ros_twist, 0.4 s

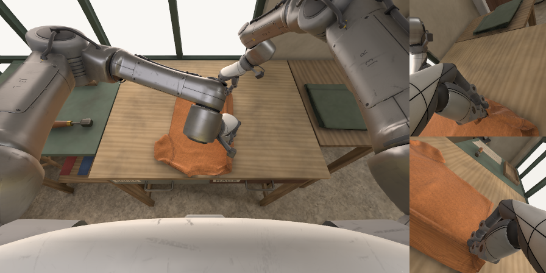R 714 -99 858, 0 0 -100, 7 100 0, 0, tips 18 45 134, 26 52 135, 5 51 135, -12 51 132. L 426 -77 911, -1 -1 -100, -77 63 0, 0, tips 17 -44 135, 27 -53 135, 6 -54 136, -12 -52 131. Base. Head 0 59. Camera 125 0 1446, 51 0 -86, 0 -100 0

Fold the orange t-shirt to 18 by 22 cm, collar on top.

right_twist: {linear: {x: 0.003, y: 0.033, z: -0.011}, angular: {x: 0.00, y: 0.00, z: 0.00}}
right_gripper: {position: 0.000}
right_thumb: {thumb_x: 0.000, thumb_y: 0.000, thumb_z: 0.000}
right_index: {index_x: 0.000, index_y: 0.000, index_z: 0.000}
right_middle: {middle_x: 0.000, middle_y: 0.000, middle_z: 0.000}
right_ring: {ring_x: 0.000, ring_y: 0.000, ring_z: 0.000}
left_twist: {linear: {x: 0.006, y: 0.101, z: -0.037}, angular: {x: 0.01, y: 0.01, z: 0.60}}
left_gripper: {position: 0.000}
left_thumb: {thumb_x: 0.000, thumb_y: 0.000, thumb_z: 0.000}
left_index: {index_x: 0.000, index_y: 0.000, index_z: 0.000}
left_middle: {middle_x: 0.000, middle_y: 0.000, middle_z: 0.000}
left_ring: {ring_x: 0.000, ring_y: 0.000, ring_z: 0.000}
cmd_vel: {linear: {x: 0.000, y: 0.000}, angular: {z: 0.000}}
head: {pan: 0.00, tilt: 0.00}
